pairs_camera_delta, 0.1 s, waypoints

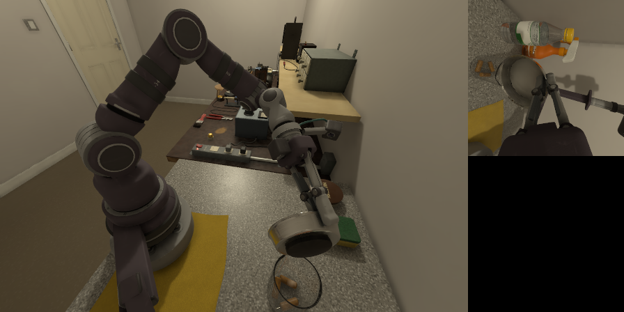R 112 72 214, 22 87 -44, 35 -49 -80, 3. Camera 398, 0 -78 -63

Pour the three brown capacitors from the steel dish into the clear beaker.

position x=-9 y=-24 z=+32 rotation rx=+13.9 ry=-9.4 rz=+1.9 grip=-3
